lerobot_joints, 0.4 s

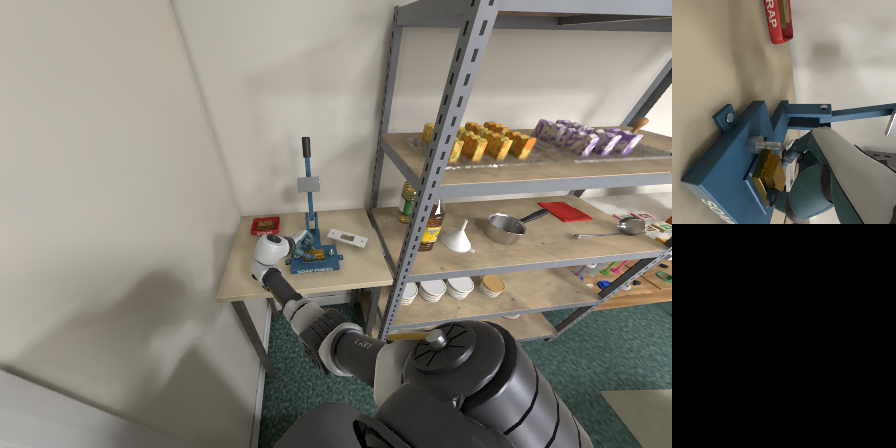R joints 35 3 55 -54 -77 26, 545 -416 48, -38 -60 -71, 82 -57 4, 15, tips 17 27 125, 18 68 126, 7 45 63, -10 43 56, -22 42 51. Torso joints 393. Base. Head -44 38. Camera 62 -64 658, 56 -54 -63, -69 -72 1
{"j1.pos": 34.7, "j2.pos": 3.3, "j3.pos": 55.0, "j4.pos": -54.1, "j5.pos": -76.8, "j6.pos": 26.0, "grip.pos": 16, "thumb_x.pos": 17.5, "thumb_y.pos": 26.7, "thumb_z.pos": 124.7, "index_x.pos": 17.9, "index_y.pos": 68.4, "index_z.pos": 126.0, "middle_x.pos": 6.7, "middle_y.pos": 44.7, "middle_z.pos": 62.7, "ring_x.pos": -10.1, "ring_y.pos": 43.3, "ring_z.pos": 55.9, "little_x.pos": -21.9, "little_y.pos": 41.8, "little_z.pos": 51.2, "t1.pos": 393.3, "forward.pos": 0.0, "left.pos": 0.0, "turn_left.pos": 0.0, "pan.pos": -43.8, "tilt.pos": 38.0}

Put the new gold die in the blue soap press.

{"j1.pos": 34.5, "j2.pos": 3.3, "j3.pos": 54.7, "j4.pos": -54.2, "j5.pos": -76.6, "j6.pos": 26.5, "grip.pos": 1, "thumb_x.pos": 17.8, "thumb_y.pos": 33.2, "thumb_z.pos": 123.1, "index_x.pos": 18.2, "index_y.pos": 60.9, "index_z.pos": 124.0, "middle_x.pos": 6.7, "middle_y.pos": 44.2, "middle_z.pos": 63.3, "ring_x.pos": -10.6, "ring_y.pos": 43.1, "ring_z.pos": 55.6, "little_x.pos": -21.4, "little_y.pos": 41.3, "little_z.pos": 51.4, "t1.pos": 393.4, "forward.pos": 0.1, "left.pos": -0.1, "turn_left.pos": 0.0, "pan.pos": -43.7, "tilt.pos": 38.0}
